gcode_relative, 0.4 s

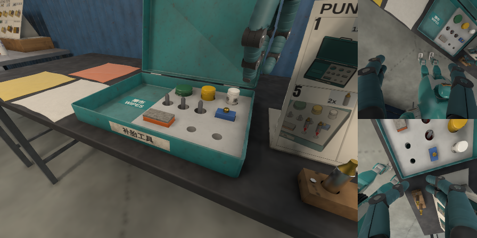R 416 -148 177, 1 2 -100, 70 -71 0, 34, tips 0 -26 146, 12 25 147, -12 25 147. L 474 234 484, 0 0 -100, 0 -100 0, 126, tips 0 75 145, 12 -74 147, -12 -74 147. Base. Head -6 34. Camera 196 -9 239, 82 -8 -56, -10 -100 0

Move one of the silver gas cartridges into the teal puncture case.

T1 G91 G1 X0.0 Y0.0 Z0.0 A0.0 B0.0 C0.0 S34.5
M100 (base) -14.5 46.0 -5.3
